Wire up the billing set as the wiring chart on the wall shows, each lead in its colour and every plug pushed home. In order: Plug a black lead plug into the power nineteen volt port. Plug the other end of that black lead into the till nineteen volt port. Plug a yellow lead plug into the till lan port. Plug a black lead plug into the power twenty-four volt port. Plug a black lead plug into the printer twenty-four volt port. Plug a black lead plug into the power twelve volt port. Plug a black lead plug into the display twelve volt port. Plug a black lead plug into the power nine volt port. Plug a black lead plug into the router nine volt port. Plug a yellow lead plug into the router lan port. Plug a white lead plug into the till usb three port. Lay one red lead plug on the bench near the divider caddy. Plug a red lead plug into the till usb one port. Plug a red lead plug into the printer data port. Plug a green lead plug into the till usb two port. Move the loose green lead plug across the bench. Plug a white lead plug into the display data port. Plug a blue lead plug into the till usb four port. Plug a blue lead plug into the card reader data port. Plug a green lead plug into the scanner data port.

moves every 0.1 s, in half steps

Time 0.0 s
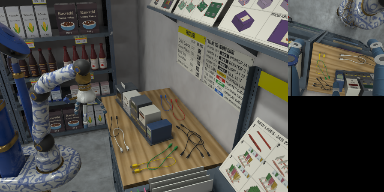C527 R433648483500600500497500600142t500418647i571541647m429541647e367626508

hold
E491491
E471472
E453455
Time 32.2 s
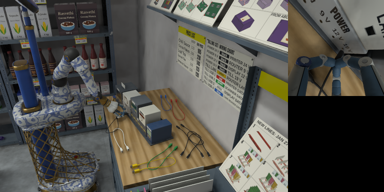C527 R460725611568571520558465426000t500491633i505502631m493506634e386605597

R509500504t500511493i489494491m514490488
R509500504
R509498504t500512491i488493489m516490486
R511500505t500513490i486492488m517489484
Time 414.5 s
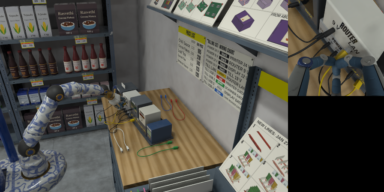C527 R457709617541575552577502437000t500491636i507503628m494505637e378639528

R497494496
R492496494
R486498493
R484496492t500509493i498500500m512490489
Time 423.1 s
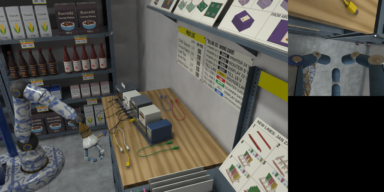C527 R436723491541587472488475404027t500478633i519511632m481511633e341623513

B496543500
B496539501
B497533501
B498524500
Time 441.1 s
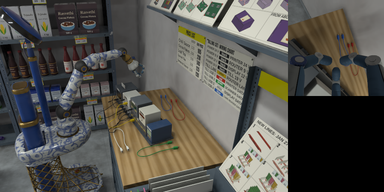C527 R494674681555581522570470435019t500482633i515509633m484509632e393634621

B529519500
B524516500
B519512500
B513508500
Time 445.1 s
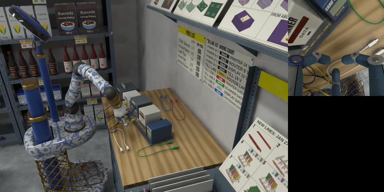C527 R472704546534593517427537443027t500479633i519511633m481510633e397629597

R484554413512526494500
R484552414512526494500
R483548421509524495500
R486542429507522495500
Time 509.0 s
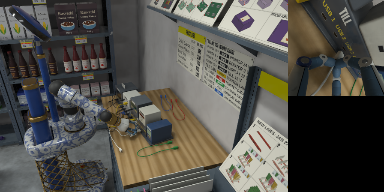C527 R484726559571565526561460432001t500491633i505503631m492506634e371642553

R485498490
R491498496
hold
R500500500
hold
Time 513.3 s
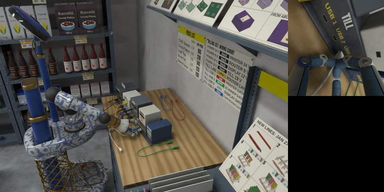C527 R486726561577558527560450437001t500491633i504503631m491507634e367649546

R512500508
R512500508
hold
hold
R508500506t500513490i487492489m517489485
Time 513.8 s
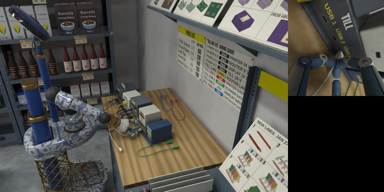C527 R486726561577558527560450437001t500491633i504503631m491506634e367649546

R505500504t500512492i489493491m515490487
R507498503508498502500t500511492i490493492m514490488
R509498504512498503500t500510493m513491489
R508502506495498497500i491494493
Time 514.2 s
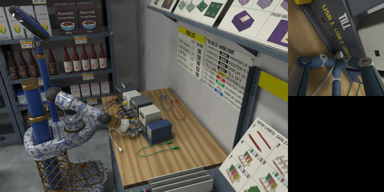C527 R487726561576558530561453436001t500491633i504503631m491506634e368650546

R507506508480500490500m512492490
R507502508489500495500i492495493
R506498505505500503500t500509494i492495494
R508498506m512492491
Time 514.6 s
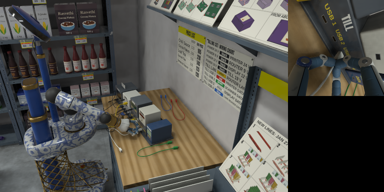C527 R487726562578557526559448438001t500491633i504503631m491506634e367650546

R508500506504500502500
Rm511492491
R506500505500498500500
hold
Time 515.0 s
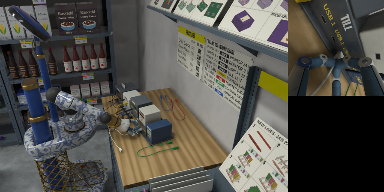C527 R487726562577557527560450437001t500491634i504503631m491506634e368650546

Ri493495494
hold
R504502502t500505496i497498497m507495494
R500502500t500497498i505502500m499499497
R498500499t500492499i510505501m494502498
R496500498t500491500i510506502m493503499
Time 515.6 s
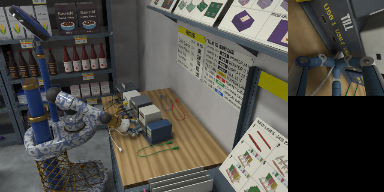C527 R487726562577557528560450438006t500488632i508505631m490506632e368650546

Rm493503501
Rt500498500m497502501
R498494499m499500500
R496488498
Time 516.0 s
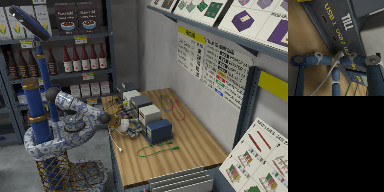C527 R487726561577557528560450438020t500482633i515509633m484509633e367650546

R496482498500500509500
R496480498498502519500
R497480501498502523500
R496478498498502523500
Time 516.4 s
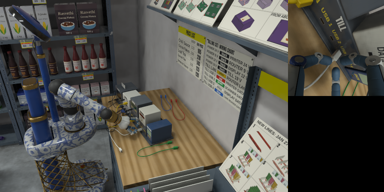C527 R486722561572564527564455438020t500482632i515509633m484509632e372640557

R493476497498502523500
R489474495498500523500
R489472495498500523500
R490476493497500521500
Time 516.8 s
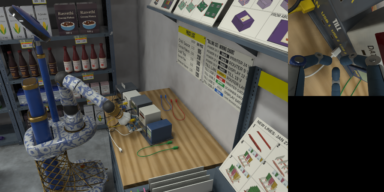C527 R483717560558577525571467438020t500482632i515509633m484509632e377633569

R495484497498500513500
hold
R500500500499500502500
hold
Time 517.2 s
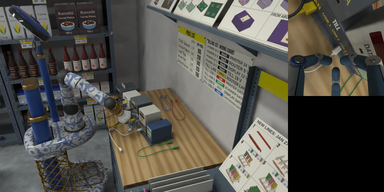C527 R482715559554581524573471438020t500482632i515509633m484509632e379632571

hold
hold
R500494500e497494496
R500482500e497484496
R500470500e499472497
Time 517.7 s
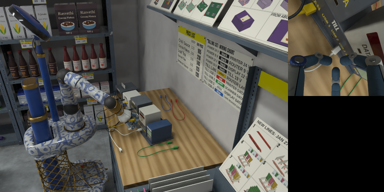C527 R482713559554581524573471438020t500482632i515509633m484509632e379630571

R500460500e500462500
R500452500e498456504
R500450500e498456504
R500452500e498458504
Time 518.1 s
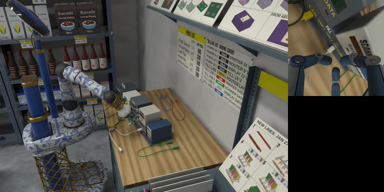C527 R482704559554581524573471438020t500482632i515509633m484509632e379621572

R500460500e500460500
R500462500e501460498
R500460500e500460500
R500458500e499460502
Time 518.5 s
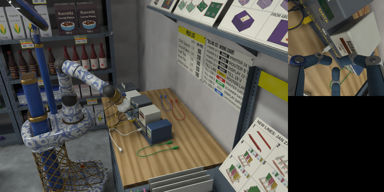C527 R482694559554581524573471438020t500482632i515509633m484509632e379612572

R500462500e500462500
R500462500e500462500
R500462500e500462500
R500462500e498460499
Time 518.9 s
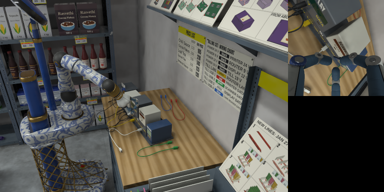C527 R482685559553581524573471438020t500482632i515509633m484509632e379604572

R500462500e499460497
R500458500e500458500
R500458500e500458500
R500462500e501460498
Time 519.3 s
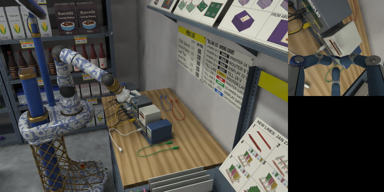C527 R482676559554581524573471438020t500482632i515509633m484509632e379594572

R500472500e501462494
R500482500e501474494
hold
hold
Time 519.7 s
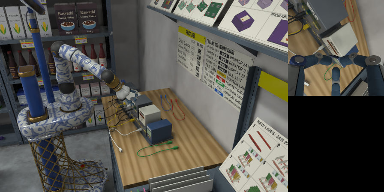C527 R482672559554581524573471438020t500482632i515509633m484509632e379589571

hold
hold
hold
B501497500
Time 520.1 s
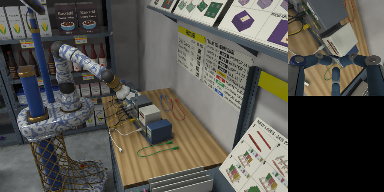C527 R482672559554581524573471438020t500482632i515509633m484509632e379589571

B501489500
B502479500
B503469500
B503462500
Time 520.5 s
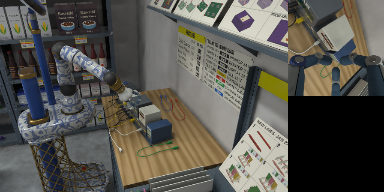C527 R488672550554581524573470438020t500482632i515509633m484509632e383589563

B503456500
B504453500
B504452500
B504452500
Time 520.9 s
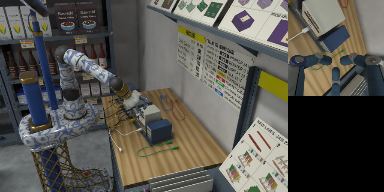C527 R498672532553581524573471438020t500482632i515509633m484509632e393589546

B504455500
B503461500
B502469500
B502478500
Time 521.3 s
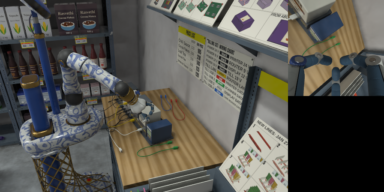C527 R506672518553581524573471438020t500482632i515509633m484509632e402589531

B501488500
hold
hold
hold
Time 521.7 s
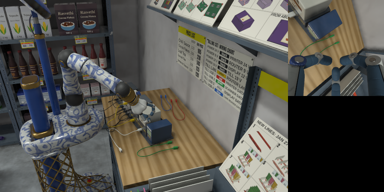C527 R507672517554581524573471438020t500482632i515509633m484509632e403589528

hold
hold
hold
R515502543498494499500t500495500i505503500m496503500
R530506585498490499500t500492500i507504500m494504500
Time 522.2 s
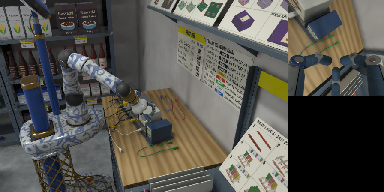C527 R508672520553581525574470439021t500481632i516510633m484509632e404589529

R535506603498488499500
R533504602499488497500
R532504600499488497500t500499500
R533506598497488496500
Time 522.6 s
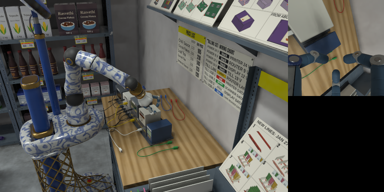C527 R516674543552581529578469447035t500474632i522513633m479512632e410588534

R534506601497488496500
R534506601499488497500
R534506601499488497500
R534506601499488497500
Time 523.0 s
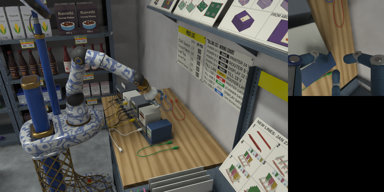C527 R523675565550580532582466455035t500474632i522513633m478513632e419589539

R534506601499488497500
R533510598499488497500
R533518598499488497500
R533524598497490496500
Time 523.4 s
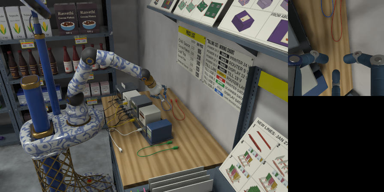C527 R531678587548580536586465463035t500474632i522513633m478513632e430592546

R531532593497490496500
R529540592499490497500
R531548588499490497500
R530552585499490497500
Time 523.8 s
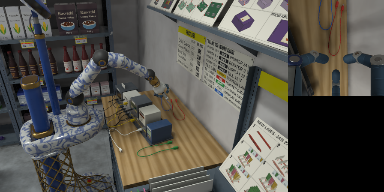C527 R538687608546580539588463471035t500474632i522513633m478513632e443598555

R530552585500490496500
R528552585500490496500
R529552587499490497500
R530552585499490497500
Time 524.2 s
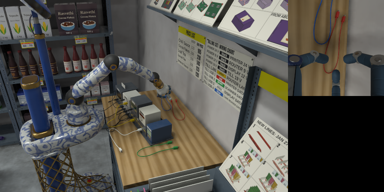C527 R543697625545579542589462477035t500474632i522513633m478513632e454609566

R530552585500490496500
R530552585500490496500
R530552585500490496500
R529552583500490496500
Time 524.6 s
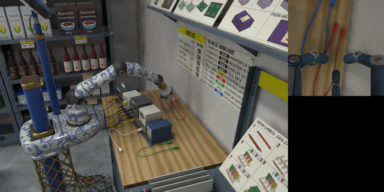C527 R550710647542579545590460486035t500474632i522513633m478513632e463623579

R527548577500492496500
R525544572500492496500
R521536557499494497500
R517526539501496498500
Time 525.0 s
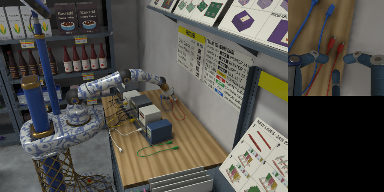C527 R556720663540579547591458492035t500474632i522513633m478513632e468640591

R509514518
R503504504
hold
hold
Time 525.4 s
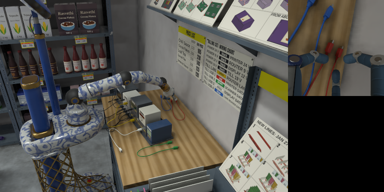C527 R557721665540578548590458493035t500474632i522513633m478513632e468644593

hold
hold
R500498500
hold
R501498498
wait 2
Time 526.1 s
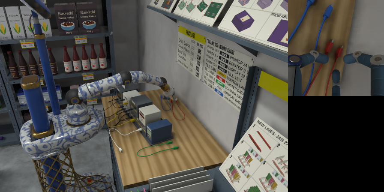C527 R557721665541578548590458492035t500474632i522513633m478513632e468644592

hold
R501508512500506500500
R501516521500514500500
R501522521500514500500
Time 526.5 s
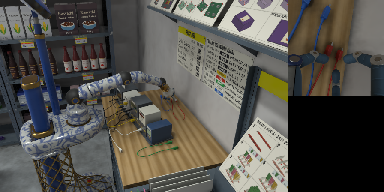C527 R557724668543578545590458487035t500474632i522513633m478513632e467646596

R499524515498512499500
R500526509
R500524504
R501520498
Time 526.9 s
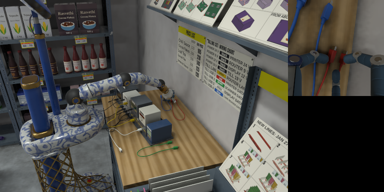C527 R557729669545578543589458484035t500474632i522513633m478513632e466650600

R501514498
R500508500
hold
Rt500499501
hold
Rt500502501i497498500m502499500
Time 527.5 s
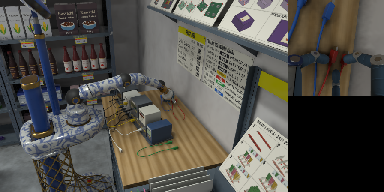C527 R557730669545578543589458484034t500476632i522513633m478513632e466651600

R500506496t500505501i495497500m504498500
R501504494
R501504494t500504500i495497499m504497500
R500504496501500498500t500503500i495497499m504497500
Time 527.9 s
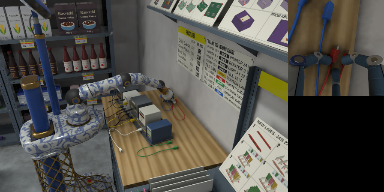C527 R557730669545578543589458483022t500481632i516510633m483510633e467650600

R500504496t500503500i496497500m504497500
R500504496t500503501i496497500m504498500
R500506496t500503500i496497500m504498500
Rt500503500i496498500m504498500
